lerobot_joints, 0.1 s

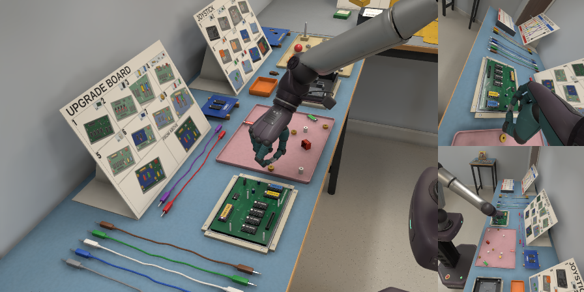R joints -5 19 -14 107 52 54 -103, 491 63 69, 0 0 -100, 44 90 0, 7, tips 18 31 106, 18 61 108, 7 45 66, -10 41 58, -22 41 53. Torso joints 595. Base. Camera 276 859 693, 33 -75 -57, -92 -39 -3
{"j1.pos": -5.5, "j2.pos": 19.3, "j3.pos": -14.5, "j4.pos": 107.1, "j5.pos": 51.9, "j6.pos": 54.0, "j7.pos": -103.4, "grip.pos": 7, "thumb_x.pos": 18.2, "thumb_y.pos": 31.3, "thumb_z.pos": 106.5, "index_x.pos": 18.4, "index_y.pos": 61.1, "index_z.pos": 108.3, "middle_x.pos": 6.7, "middle_y.pos": 44.7, "middle_z.pos": 65.6, "ring_x.pos": -10.4, "ring_y.pos": 41.5, "ring_z.pos": 58.0, "little_x.pos": -21.8, "little_y.pos": 41.2, "little_z.pos": 52.6, "t1.pos": 595.4, "forward.pos": 0.0, "left.pos": 0.0, "turn_left.pos": 0.0}

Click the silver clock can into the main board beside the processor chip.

{"j1.pos": -8.6, "j2.pos": 16.2, "j3.pos": -15.1, "j4.pos": 111.2, "j5.pos": 54.2, "j6.pos": 44.1, "j7.pos": -94.0, "grip.pos": 0, "thumb_x.pos": 18.2, "thumb_y.pos": 33.3, "thumb_z.pos": 105.2, "index_x.pos": 19.0, "index_y.pos": 57.1, "index_z.pos": 106.6, "middle_x.pos": 6.7, "middle_y.pos": 44.7, "middle_z.pos": 65.5, "ring_x.pos": -10.6, "ring_y.pos": 41.7, "ring_z.pos": 57.8, "little_x.pos": -21.4, "little_y.pos": 41.2, "little_z.pos": 52.5, "t1.pos": 595.4, "forward.pos": 0.0, "left.pos": 0.0, "turn_left.pos": 0.0}
